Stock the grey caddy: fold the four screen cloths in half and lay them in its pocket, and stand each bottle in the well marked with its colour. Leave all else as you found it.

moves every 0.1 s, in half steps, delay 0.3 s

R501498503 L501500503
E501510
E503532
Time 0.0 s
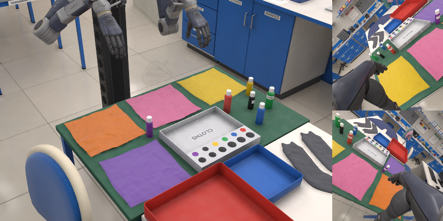C535 R447674611500600500554500416096t515488623i521606624m504606625r487607622l472604602e368666639 L533687660500600500446500584096t515512623i521394624m504394625r487393622l472396602e502696727

E506555
E507565
L499498502 E505553
hold
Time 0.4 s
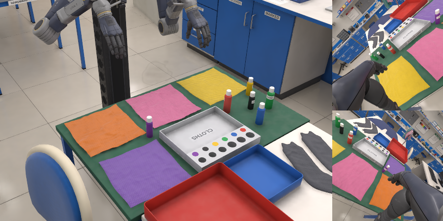C535 R447674611500600500554500416096t515488623i521606624m504606625r487607622l472604602e368666639 L533687660500600500446500584096t515512623i521394624m504394625r487393622l472396602e502696727

hold
hold
hold
hold
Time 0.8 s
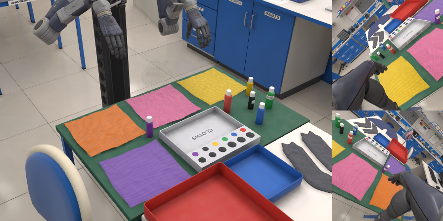C535 R447674611500600500554500416096t515488623i521606624m504606625r487607622l472604602e368666639 L533687660500600500446500584096t515512623i521394624m504394625r487393622l472396602e502696727

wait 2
B503499500
B510495501
R500500500 B520490503
L500502496 B529485504
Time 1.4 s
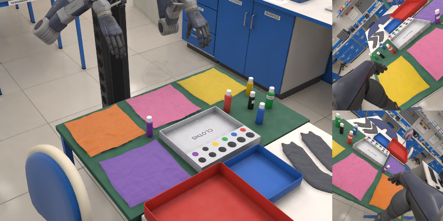C535 R447674611500600500554500416096t515488623i521606624m504606625r487607622l472604602e368666639 L533687660500600500446500584096t515512623i521394624m504394625r487393622l472396602e502696726

B537481505
B544477506
B550475506
B553474506
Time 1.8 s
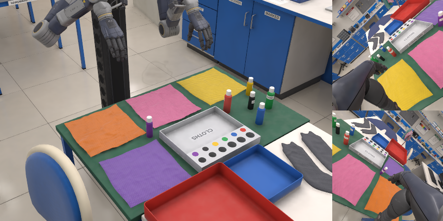C535 R451674595500600500555500416096t515488623i521606624m504606625r487607622l472604602e371666625 L536687645500600500445500584096t515512623i521394624m504394625r487393622l472396602e503696714

B554473507
B554473507
B552474507
B548476506
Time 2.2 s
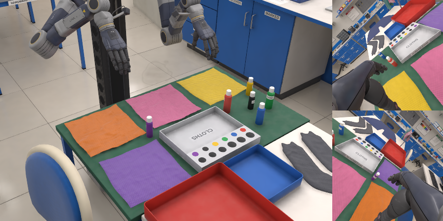C535 R456674572500600501556500417096t515488623i521606624m504606625r487607622l472604602e376666598 L540687624500600500444500583096t515512623i521394624m504394625r487393622l472396602e507696690

B543478506
B536482505
B528486504
B518491502
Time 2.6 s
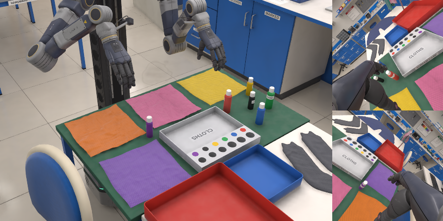C535 R461674548500600501558501418096t515488623i521606624m504606625r487607622l472604602e381666573 L544687602500600500442500582096t515512623i521394624m504394625r487393622l472396602e510696667

B508496501
hold
hold
hold
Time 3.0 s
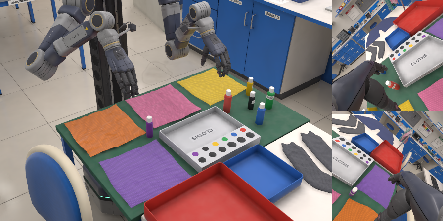C535 R464674538500600501558501419096t515488623i521606624m504606625r487607622l472604602e383666562 L546687593500600500442500581096t515512623i521394624m504394625r487393622l472396602e511696658

hold
hold
hold
hold
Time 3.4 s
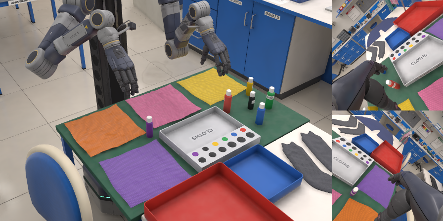C535 R464674539500600500558500419096t515488623i521606624m504606625r487607622l472604602e383666563 L546687594500600500442500581096t515512623i521394624m504394625r487393622l472396602e512696658

hold
hold
R503508512t500501501i500499501m500498500r500498500l500499501 L493506507t500499500i500501500m500502500r500502500l500501501
R507522525501498498500t500510501i500490501m500490500r500490500l500493504 L486516512499502502500t500490501i500510501m500510500r500510500l500507504
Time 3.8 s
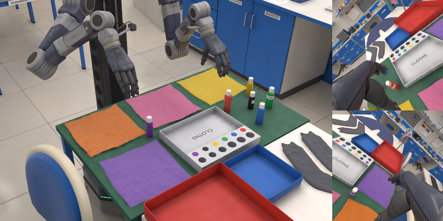C535 R464674539500600500558500419096t515488623i521606624m504606625r487607622l472604602e383666563 L546687593500600500442500581096t515512623i521394624m504394625r487393622l472396602e512696658

R510534541t500512501i500487501m500488500r500488500l500492504 L479524519499504502500t500488501i500513501m500512500r500512500l500508504
R511542550501498498500t500515501i500487500m500488500r500488500l501492504 L474528523499506502500t500485501i500513501m500512500r500512500l501508504
R513544554501496498500t500513500i500488500m500488500r500488500l501492503 L470532525498506503500t500487500i500512500m500512500r500512500l501508503
R513544554501496498500t500512500i500488500m500488500r500488500l500492503 L470534525498506503500t500488500i500511500m500512500r500512500l500508503
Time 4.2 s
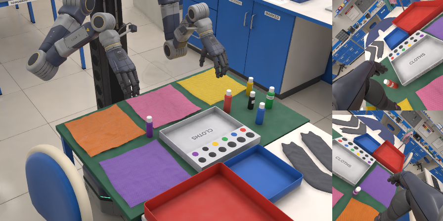C535 R466680545501600501559500420081t515499624i521594625m504596625r488596622l472597606e383670565 L543691596499600500443500582082t515502624i521406625m504404625r487404622l472403606e509697663

R513546554501498498500t500505500i500495500m500490500r500490500l500491502e498530533 L468534524499506502500t500499500i500499500m500501500r500506500l500507502
R514548552501498498500t500505500i500496500m500495500r500495500l500493501e495526534 L468534524499504502500t500489500i500504500m500502500r500505500l500508501
R514546552502496497500i500498500m500500499r500498500l500495500e496526536 L471532523498504503500t500498500m500504500r500503500l500503500
R513546554502496497500t501514499i500492500m500498500e495526538 L471534523498506503500t500497500i500503500m500505500r500503500l500503500
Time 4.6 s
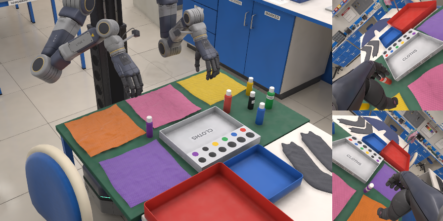C535 R468689555502600502561500421057t515511624i521582625m504583625r488583622l472588609e383677573 L537698601497600499447500585060t515490624i521416626m504415625r488416622l472411609e502700674

R513546554t500502500i500498500m500499500e494522535 L470534525499506502500t500499500i500501500m500501500
R513546554501496498500t500498500i500501500e493514530 L468532524499506502500t501485498i500507499m500502499
R513546554e491510523 L468532524499506502500t500500499i500502500m500502500
R513546551501498498500e493508517 L470534525498506503500t500504500
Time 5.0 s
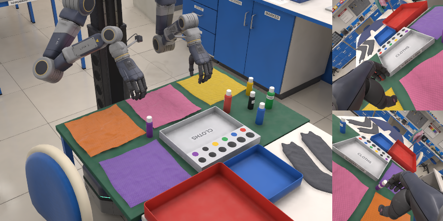C535 R471699567504600503563500422045t516519624i521577625m504581625r488581622l472583609e382683581 L530705605496600498450500587054t515487625i521418626m504418625r488419622l472416609e494700686

R513546551502496497500e495504511 L471534523498504503500
R511546553e495502506 L471534523499504502500
R512542548501498498500 L472530522499504502500
R510536541501498498500 L476526520499504502500
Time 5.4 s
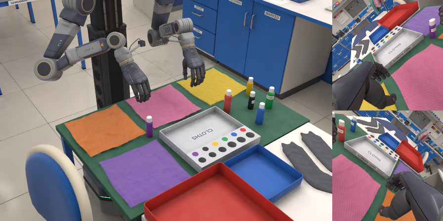C535 R475711579505600504565500424052t515514624i521580625m504581625r488581622l472583609e381684585 L522714611493600497454500589051t515486624i521420626m504420625r488419622l472417610e487697699

R507528532501498498500 L482520514499504502500
R505518521501498498500 L487512511
R502508511 L494506505
hold
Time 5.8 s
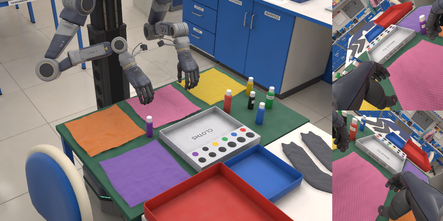C535 R477718587506600505566500425052t515514624i521580625m504581625r488581622l472583609e381685586 L518718614492600496456500590052t515486624i521420626m504420625r488419622l472417610e483693707

hold
hold
hold
hold
L499498504
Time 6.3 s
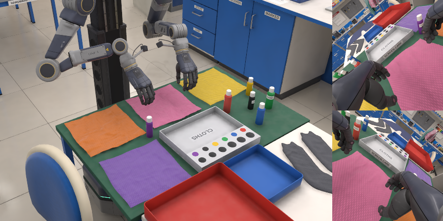C535 R477719588507600506566500425052t515514624i521580625m504581625r488581622l472583609e381685586 L517719615492600496457500590052t515486624i521420626m504420625r488419622l472417610e482693709

R499498502
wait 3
R499506502 L499506502
R499512502 L499512502
R499520502 L499520502
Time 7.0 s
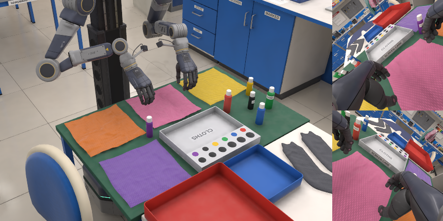C535 R477719588507600506566500425052t515514624i521580625m504581625r488581622l472583609e381685586 L517719615492600496457500590052t515486624i521420626m504420625r488419622l472417610e482692709

R497524500 L500524500
R497526500 L500526500
R499528502 L497526500500502500500
R499528502 L497528500
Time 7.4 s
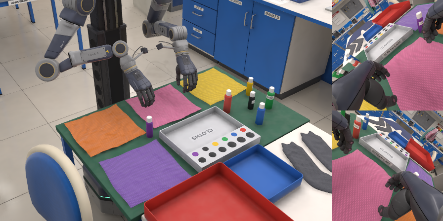C535 R477723588507600506566500425052t515514624i521580625m504581625r488581622l472583609e380684585 L517723615492600496457500590052t515486624i521420626m504420625r488419622l472417610e482692710

R500526500500502500500 L500528500
R500524500 L500524500
R499520502 L500520500
R499514502 L499514502
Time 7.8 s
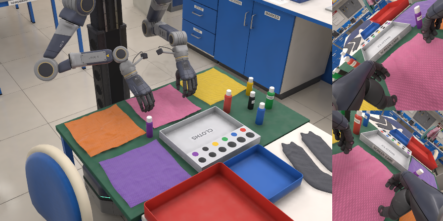C535 R477730588506600505566500425052t515514624i521580625m504581625r488581622l472583609e379683585 L517730614492600497457500590052t515486624i521420626m504420625r488419622l472417610e481691711

R499508502 L499510502
R499504502
hold
hold
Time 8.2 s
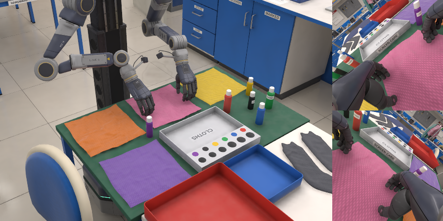C535 R477733588507600506566500425052t515514624i521580625m504581625r488581622l472583609e379683585 L517733614492600496457500590052t515486624i521420626m504420625r488419622l472417610e481691711

R497502500 L497502500498500499500
R496506499498500499500 L496506499497500498500
R494508498497500498500 L494508498
R494506501497500498500 L494506498497500500500
R497502500
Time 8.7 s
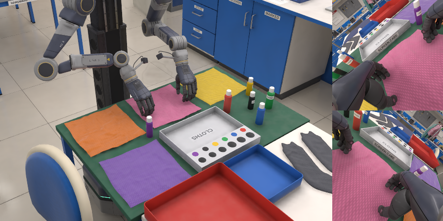C535 R477734588507600505566500425052t515514624i521580625m504581625r488581622l472583609e379683584 L517734614493600496457501590052t515486624i521420626m504420625r488419622l472417610e481691712

L498502503498500499500
R499500502
Rt499499500
Rt499500500r500497500l500497500 Lt500499500i500501500r500504500l500503500
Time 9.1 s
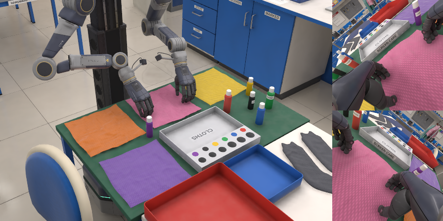C535 R476735587508600504566498425052t516514624i521580625m504581625r488581622l472583609e378682584 L516735613493600494457502590052t515487624i521420626m504420625r488419622l472417610e481690713

Rt500508500i500496500m500498500r500494500l500494500 Lt501493500i500504500m500502500r500507500l500507500
Rt500516498i500492499m500496499 Lt501486498i500508499m500504499
Rt501521496i500489498m500494499r500496500 Lt502482497i500509498m500505499r500504500
R500502500t500495500i500502500m500499500r500502500l500503500 Lt501486498i500506499m500505499r500503500l500503500
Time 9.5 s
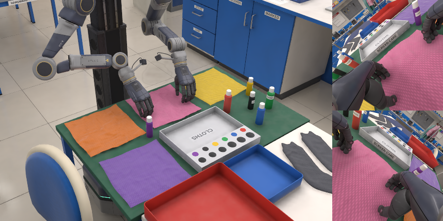C535 R476735587508600504566498425050t516515624i521579625m504580625r488579622l472580609e378682584 L516735614493600494457503590050t515486624i521421626m504420625r488422622l472420610e480690713

Rt499489502i500504501m500499501r500501500l500502500 Lt500495500i500503500m500504500r500505500l500505500
Rt499488502l500501500 Lt499512502i500494501m500500501r500497500l500497500
Rt499494501 L499502502
Rt499494501m500501501 Lm500498501
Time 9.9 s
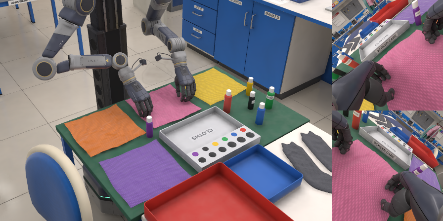C535 R476735587508600504566498425038t516523624i521576625m504576625r488577622l472580609e378682584 L516735613494600494457503590028t516470622i521430624m504425624r488428622l472426610e480690713

Rt499495501 Lt500508501
Rt499494500m500501500 Lt500508501
Rt500501500i500498500m500499500r500494500l500493500 Lt500505501i500502500m500500501r500502500l500502500
Rt500507499i500496499m500498499
Rt501512498i500494499m500497499 Lt499505501
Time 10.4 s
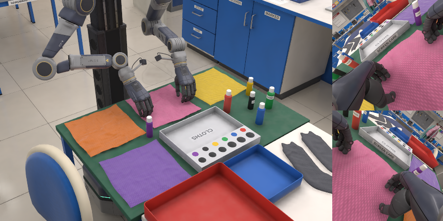C535 R476735587508600504566498425042t515519624i521576625m504576626r488577622l472579609e378682584 L516735613494600494457503590039t515478624i521424625m504425625r488423622l472421610e480690713

R499502502t501514497i500494499m500496499r500498500
R500502500t501512498i500495500m500496500r500498500l500498500 Lt500501501i500502500m500503500r500502500l500502500
Rt500509498i500495499m500495499r500497500l500498500 Lt500493499i500504500m500503499r500506500l500506500
Rt499489503i500503501m500499501r500503500l500503500 Lt501484496i500508498m500506498
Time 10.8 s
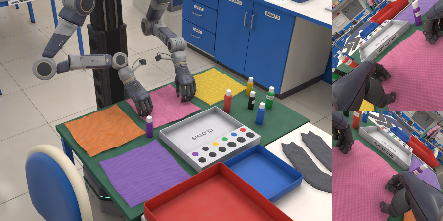C535 R476735587508600504566498425028t516529623i521570624m504573624r488571622l472572609e378682584 L516735613494600493457503590039t515479624i521426625m504425626r488425622l472423610e480690712

Lt501479495i500510498m500507498r500505500l500505500
Lt501487497i500506499m500505499
Rt499492501m500502501 Lt499513503i500494502m500498501r500496500l500496500
Rt499492501
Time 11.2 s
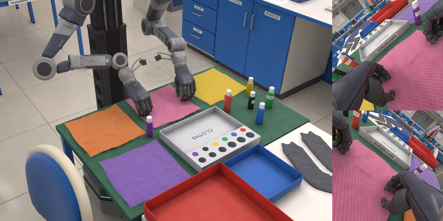C535 R476735587508600504566497425029t516527624i521571625m504571625r488572622l472574609e378682584 L516735613494600494457503590015t516462621i521435623m504430624r488432622l472430610e480690713

Rt499491500
R499500502t499491500 L499500502t500509501m500497501
Rm499503501 Lt500509502
Rt500495501 Lt500508501m500497501
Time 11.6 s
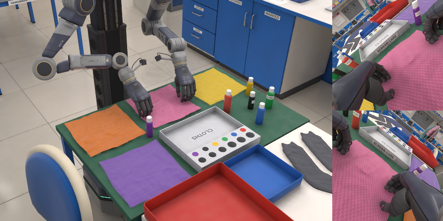C535 R476735587508600504566498425032t515524624i521572625m504571625r488573622l472575609e378682584 L516735613494600494457503590029t515473623i521428626m504429625r488428622l472426610e480690713

Lt500508501
Rt500499501m500503501 Lm499500500
Lt500498500i500503500m500501500r500506500l501506500
R499504502t501500500 L500504503t501485497i500509498m500504499
L500506503t502473492i500514496m500507498
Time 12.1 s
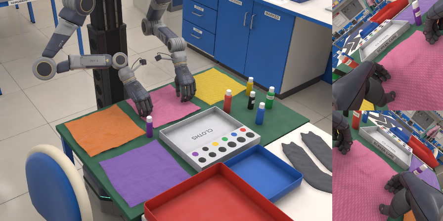C535 R476735587508600504566498425039t515518625i521572625m504572626r488573622l472575609e378682584 L516735613494600494457503590036t515478624i521428626m504427625r488427622l472425610e481690712

Rt500501500 Lt503465487i499517495m500510497r500502500l500502500
R502504501 Li499513496m500511497r500503500l500503500
Lt501488495i500508498m500510498r500504500l500504500
Rt500502500 Lt498516508i501497503m500501502r500506500l500505500
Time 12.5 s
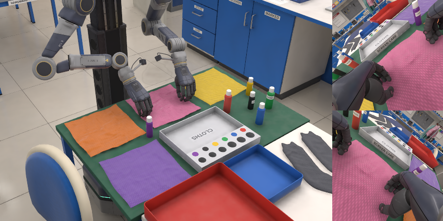C535 R476735587508600504566498425038t515519625i521572625m504573626r488573622l472575609e378682584 L516735613494600494457503590002t517454617i521442622m504431624r488433622l473431610e481690712

Lt498515509m500499503l500506500
Rt501503500 Lt499511507i500499502m500500503r500501499l500506500
Lt500501502i500503500m500502501l500506500
Rt501504499m501501500 Lt500498501i500505500m500504501l500506500
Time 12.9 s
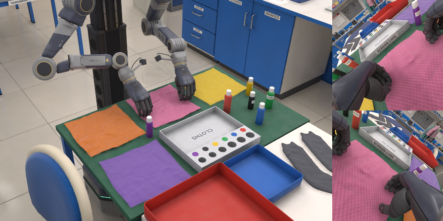C535 R476735587508600504566498425038t515519625i521572625m504573626r488573622l472575609e378682584 L516735613494600493458503590006t515460622i521440625m504438624r487436622l473437610e481690712

Lt500497500i500505500m500505500l500506500
Rt501504499 Lt500496500i500504500m501500500l500506499
Lt500495500i500505500m500499500l500506499
Rt500505500 Lt500496500i500505500
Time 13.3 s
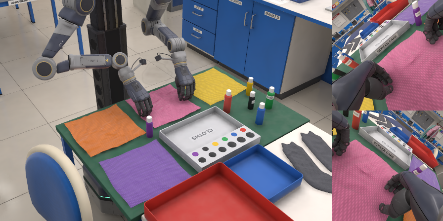C535 R476735587508600504566498425038t515519624i521572625m504573625r488573622l472575609e378682584 L516735613494600493457504590003t515460624i521444625m504440626r488436621l472445610e481690712

Lt500496500i500506499
Rt500505500 Lt500496500i500507498
Rm499500500 Lt501487494i499510496m500505498r500501500l500497500
Rm499499500 Lt503472488i497518493m501510497r500503499l500499500
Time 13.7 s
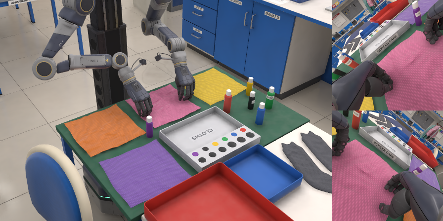C535 R476735587508600504566498425037t515521624i521572625m505573625r488573622l472575609e378682584 L516735613494600493457504590000t515456625i522447626m504439625r487435621l472451609e480690712

Lt505463481i497522490m501512496r500504499
Lt505466482
R501504498 Lt505472484m500508497r500502500l501502500
Rt502505499 Li497518491r500502500
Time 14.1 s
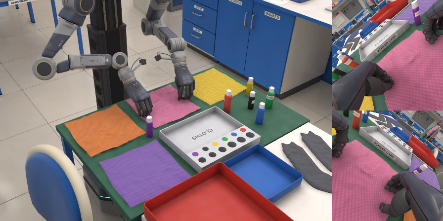C535 R476735587508600504566498425037t514521624i521572625m504574625r488573622l472575609e378682584 L516735613494600494457503590000t514447622i524453625m504444624r488438621l472449609e480690713

Rm500498500
Lr500502500
Lr500502500
R500500500t500501500 L500500500
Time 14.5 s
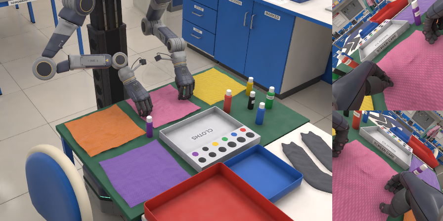C535 R476735587508600504566498425034t515523624i521572625m504573625r488573622l472575609e378682584 L516735613494600494457503590000t512446622i521452625m503444624r488441620l473451609e480690713

Lr500502500
Rt499498501
Rt499497501 Lr500502500
Rt499497500 Lr500502499
